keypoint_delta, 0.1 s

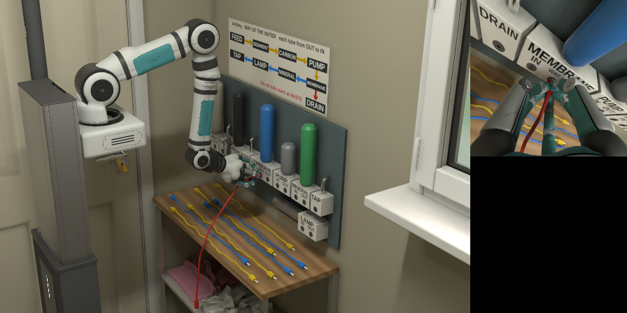R 60 952 2141, 76 47 45, 36 27 -89, 9, tips 0 -11 145, 12 -4 145, 7 10 145, -8 12 145, -13 -5 146. Base. Camera 1956, 0 38 93, 100 1 0

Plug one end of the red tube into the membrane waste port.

R512499508493494520509506480t500529477i463512465m477469464r523466464l538513462 B500500500
